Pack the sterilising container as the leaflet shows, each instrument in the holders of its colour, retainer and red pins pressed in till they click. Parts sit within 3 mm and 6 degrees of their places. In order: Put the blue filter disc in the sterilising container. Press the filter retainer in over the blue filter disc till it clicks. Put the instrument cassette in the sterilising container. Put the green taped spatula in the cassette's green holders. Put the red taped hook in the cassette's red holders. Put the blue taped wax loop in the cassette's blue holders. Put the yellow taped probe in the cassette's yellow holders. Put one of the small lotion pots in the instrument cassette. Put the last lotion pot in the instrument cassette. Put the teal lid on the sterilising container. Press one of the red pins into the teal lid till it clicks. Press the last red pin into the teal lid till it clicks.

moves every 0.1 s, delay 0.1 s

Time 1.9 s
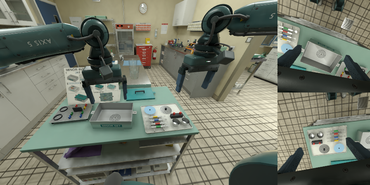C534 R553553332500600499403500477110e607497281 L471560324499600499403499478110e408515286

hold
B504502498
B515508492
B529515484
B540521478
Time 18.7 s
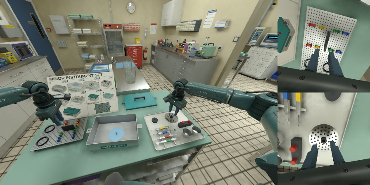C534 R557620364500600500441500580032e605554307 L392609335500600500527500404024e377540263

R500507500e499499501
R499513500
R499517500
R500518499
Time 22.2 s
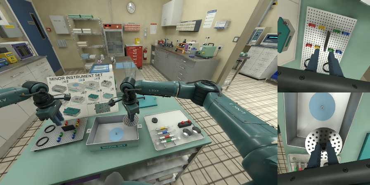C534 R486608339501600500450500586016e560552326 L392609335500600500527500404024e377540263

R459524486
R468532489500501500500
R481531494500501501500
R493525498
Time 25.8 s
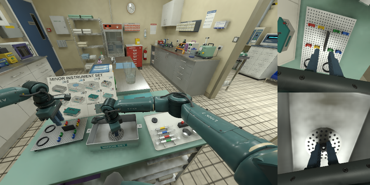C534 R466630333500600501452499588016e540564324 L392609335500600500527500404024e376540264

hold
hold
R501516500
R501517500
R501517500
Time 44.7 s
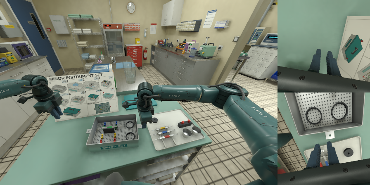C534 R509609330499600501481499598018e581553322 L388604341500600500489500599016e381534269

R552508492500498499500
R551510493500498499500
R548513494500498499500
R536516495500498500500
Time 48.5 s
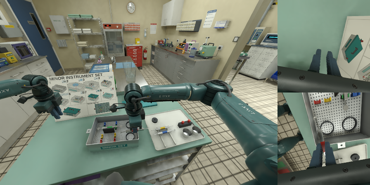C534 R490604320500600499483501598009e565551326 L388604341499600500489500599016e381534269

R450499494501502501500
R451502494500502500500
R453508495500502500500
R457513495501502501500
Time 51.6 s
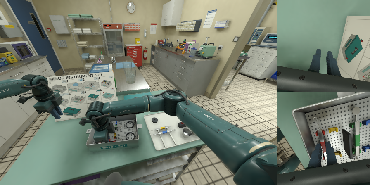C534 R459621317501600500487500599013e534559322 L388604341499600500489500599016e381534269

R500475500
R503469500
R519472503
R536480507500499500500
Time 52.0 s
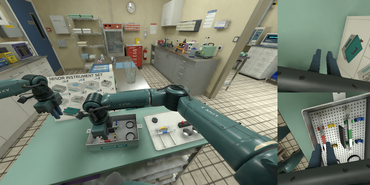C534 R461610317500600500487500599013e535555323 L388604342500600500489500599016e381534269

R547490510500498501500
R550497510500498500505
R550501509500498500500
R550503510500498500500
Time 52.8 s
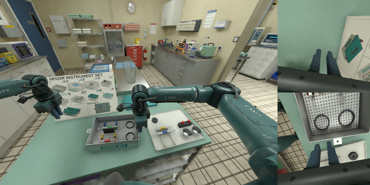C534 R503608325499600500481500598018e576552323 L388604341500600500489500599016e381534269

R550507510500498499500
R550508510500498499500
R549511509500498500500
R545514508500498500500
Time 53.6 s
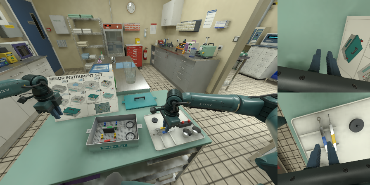C534 R538618332499600500477500597018e608554305 L388604341500600500489500599016e381534269

hold
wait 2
R499509501500498499500
R499519501
R499521501
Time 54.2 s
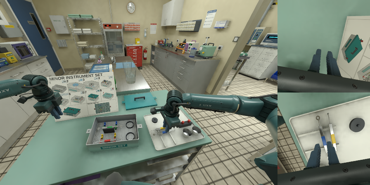C534 R538620333500600500476500597018e607554306 L388604342499600500489500599016e381534269

R500516500500499500500
R500509500e497500502
R500503500
hold
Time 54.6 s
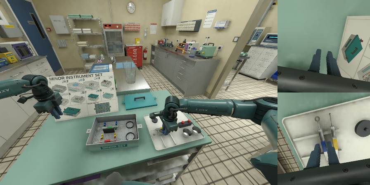C534 R537627333500600500474500597018e606556306 L388604342499600500489500599016e381534269

R500500499500500500482
hold
R500500500
hold
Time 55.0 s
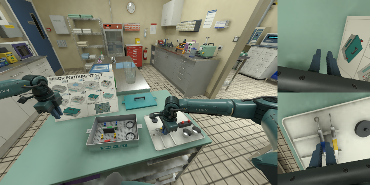C534 R537627333500600500474500597009e606557306 L388604341499600500489500599016e381534269

hold
hold
R500493500
R499485500
R492473501500501500500
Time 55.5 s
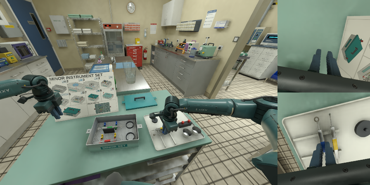C534 R537625333500600500474500597009e606555306 L388604341499600500489500599016e381534269

R483465503500502500500
R470467504499502500500
R459474506499502500500
R453481507500502500500
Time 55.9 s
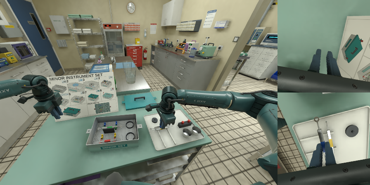C534 R528612334500600500477500597009e597552314 L388604342499600500489500599016e381534269

R451486507500503500500
R450490507e456495521
R450493507500502501500
R450494508501502501500
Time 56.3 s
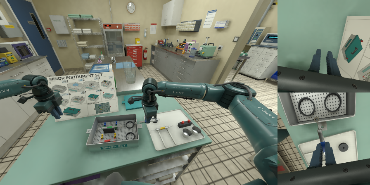C534 R506606337501600499480501598009e577550323 L388604341499600500489500599016e381534269

R450495508501502500500
R449496507501502500500
R450497507500503501500
R450499508
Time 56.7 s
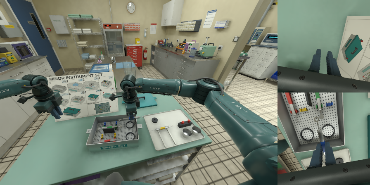C534 R484604340501600499483501599009e555550327 L388604341499600500489500599016e381534269

R450502508501502500500
R451507507501502500500
R456513507501502501500
R470518505
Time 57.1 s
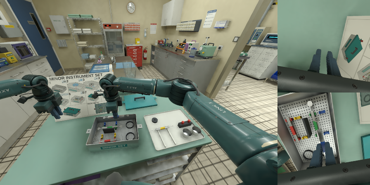C534 R465605343501600499486501599009e537550325 L388604341499600500489500599016e381534269

R485519503
R495513502500500500500
hold
hold
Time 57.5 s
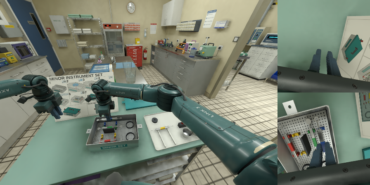C534 R456612344500600500488501599009e527553321 L388604341499600500489500599016e381534269

R501500500
hold
hold
R500502500
R501505500
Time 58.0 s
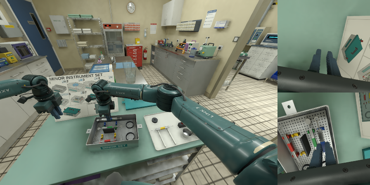C534 R456612344500600500487500599009e527553321 L388604341499600500489500599016e381534269

R501510500
R500513500
R499515500
R500516500
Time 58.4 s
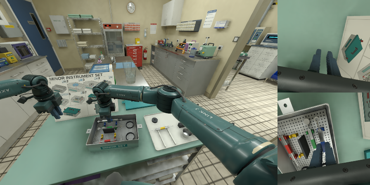C534 R456616344500600499487501599009e527555321 L388604341499600500489500599016e381534269

R500513500
R500509500
R500504500
hold
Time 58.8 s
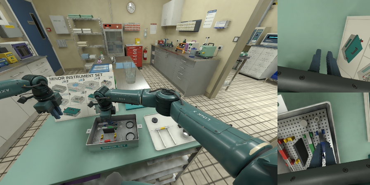C534 R456622344500600500487501599009e527558320 L388604341499600500489500599016e381534269

R500501500
hold
R500501500500500500510
R500501500500500500504
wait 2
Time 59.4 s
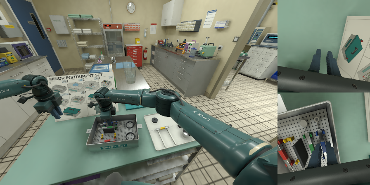C534 R456622344500600500487500599013e527558320 L388604341499600500489500599016e381534269

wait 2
R500493500
R500484500
R500474500
R503469499
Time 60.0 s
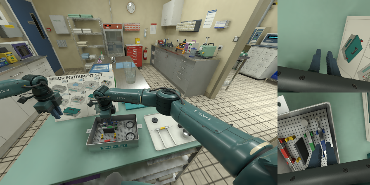C534 R456618344500600500487500599013e527555321 L388604341499600500489500599016e381534269

R519472498
R537480498500499500500
R548490498500498501500
R551497497500498500505
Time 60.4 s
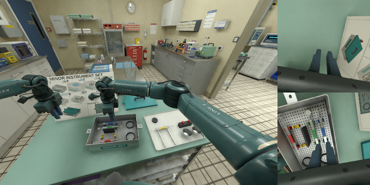C534 R467607344500600500486500599013e543551326 L388604341500600500489500599016e381534269

R551502496500498500500
R552504496499497500500
R552505496499497499500
R552505496
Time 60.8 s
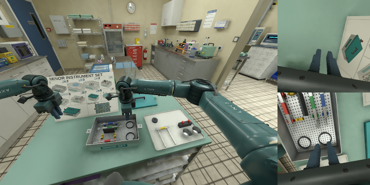C534 R487607342499600501483499599018e561551326 L388604341500600500489500599016e381534269

R552506497500498499500
R552506497500498500500
R551507497499498500500
R551508497499498500500
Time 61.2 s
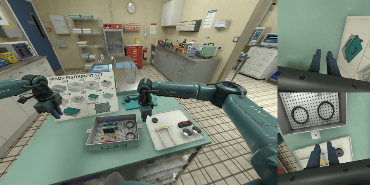C534 R509609341499600501480499598018e583552321 L388604341500600500489500599016e381534269

R550511496500498499500
R546514497500498499500
R533516498500498500500
R519517499
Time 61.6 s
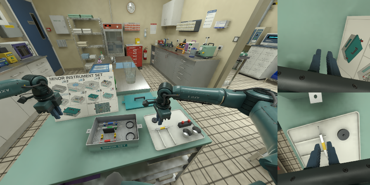C534 R531614339499600500477499597018e601553311 L388604341500600500489500599016e381534269

R508511500
hold
hold
hold
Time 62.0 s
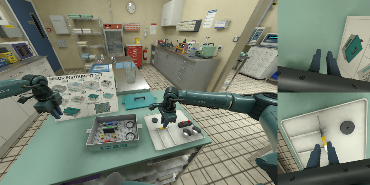C534 R536619339499600500476499597018e605554308 L388604341499600500489500599016e381534269

R500509501500499499500
R499518501
R499520501499499499500
R500517500
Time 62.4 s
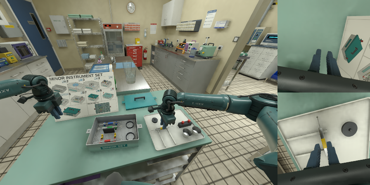C534 R536625340500600500475500597018e603556309 L388604341499600500489500599016e381534269

R500510500
hold
hold
R500499500500500500482
hold
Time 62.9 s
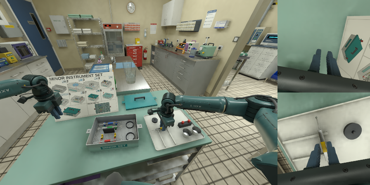C534 R536627340501600500475500597018e603557309 L388604341499600500489500599016e381534269

hold
hold
hold
hold
R500493500
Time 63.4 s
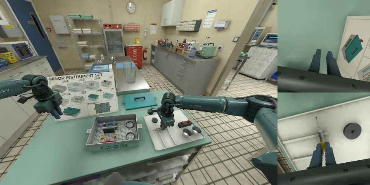C534 R536627340501600500475500597009e603557309 L388604341499600500489500599016e381534269

R499485500e501491501
R493474498500501500500
R485467497500502500500
R472468495500502500500
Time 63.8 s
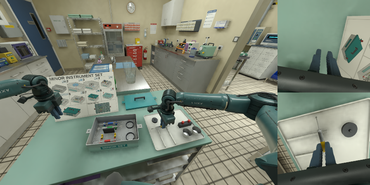C534 R535621339500600500475500597009e603554310 L388604341499600500489500599016e381534269

R462473493500502500500
R456480491500502500500
R453485491500502500500
R452490491500502500500
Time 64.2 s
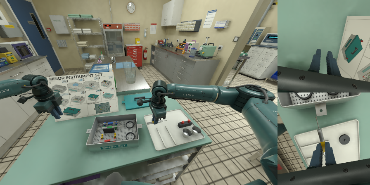C534 R520609336501600500478500598009e592551317 L388604341499600500489500599016e381534269

R452493491500502501500
R452494491500502501500e458497513
R452495491500502501500e454495511
R451497490501502500500
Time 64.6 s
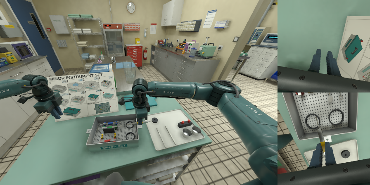C534 R499605332501600500481500598009e573551324 L388604341499600500489500599016e381534269

R451498490501502500500
R451499491500502501500
R452502491500502501500
R454507491500502501500
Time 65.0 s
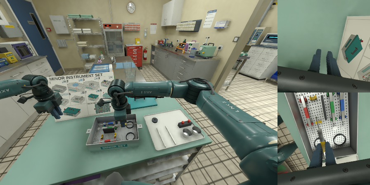C534 R474604327500600500485500599009e547550326 L388604341499600500489500599016e381534269

R458513492500502501500
R472518495
R486519497501501500500
R496512499
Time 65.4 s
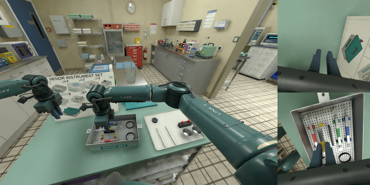C534 R459610324500600500487500599009e534554323 L388604342499600500489500599016e381534269

hold
hold
hold
R500501500
R500504500499499501500
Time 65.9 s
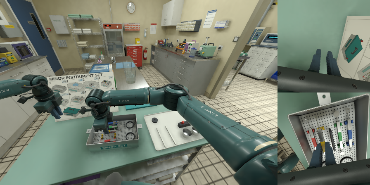C534 R459612324500600501488500599009e534554323 L388604341499600500489500599016e381534269

R500509500
R500513500
R500515500
R500515500
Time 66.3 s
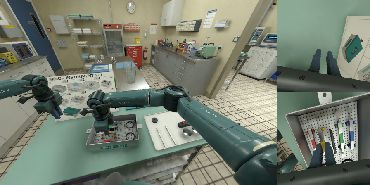C534 R459616324499600499487500599009e534556323 L388604341499600500489500599016e381534269

R500513500
R500509500
R500505500
hold
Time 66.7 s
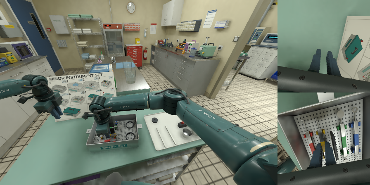C534 R459622324499600500487500599009e534559323 L388604341499600500489500599016e381534269

R500501500
hold
R500501500500500500510
R500501499500500500504
hold
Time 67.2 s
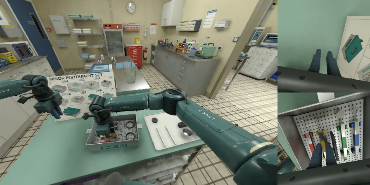C534 R459622324500600500487500599014e534559323 L388604341499600500489500599016e381534269

hold
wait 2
R500493500
R500484500
R500474500
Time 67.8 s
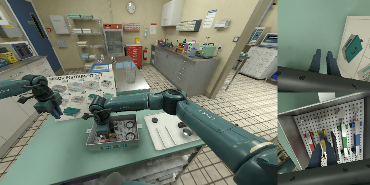C534 R459621324500600500487500599013e534558323 L388604341499600500489500599016e381534269

R503469500500501500500
R520472501500504500500
R540480502500506500500
R551488503500507500500
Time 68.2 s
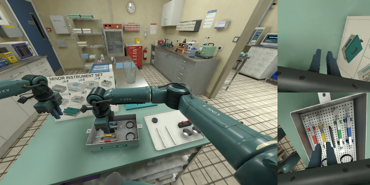C534 R462609324500600500490500599013e538553325 L388604342500600500489500599016e381534269

R554494502499508500540
R554498502499508499540
R555501503500508499540
R555502503500509500500
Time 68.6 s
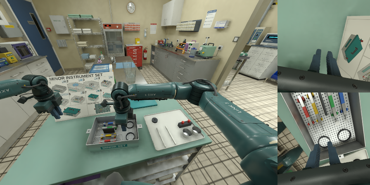C534 R488605325499600500502500600029e567551326 L388604341500600500489500599016e381534269

R555502503499509500500
R554502503499508499500
R554502503500508499500
R554502503500508499500
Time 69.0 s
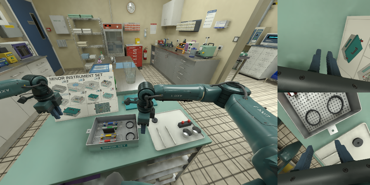C534 R512606327499600500515500599056e590551318 L388604341500600500489500599016e381534269

R555503503500508499500
R555504503500508500500
R555504503500508500500
R554504503500508499500
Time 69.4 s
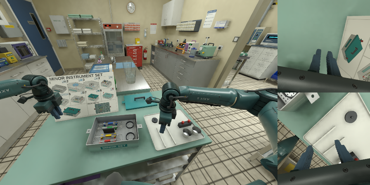C534 R533607328499600500526500597056e606551307 L388604341500600500489500599016e381534269

R554506502500508499500
R554508502500508500500
R550510503500508500500
R538514502500506499500
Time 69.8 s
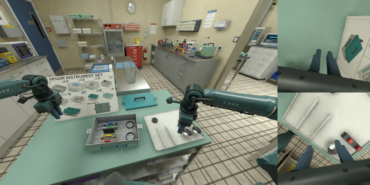C534 R557610329499600500538500593056e621549290 L388604341500600500489500599016e381534269

R523516501500503499500
R510510501
R503503501
hold
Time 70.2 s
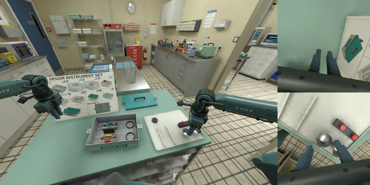C534 R568615330500600500543500590056e625549282 L388604341499600500489500599016e381534269

hold
R499506500
R499513501499500500500
R499517501
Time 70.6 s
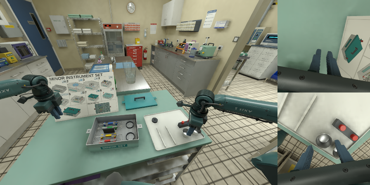C534 R568617330500600500543500590056e625549282 L388604342499600500489500599016e381534269

R500517501
R500514500
R500510500
R500506500
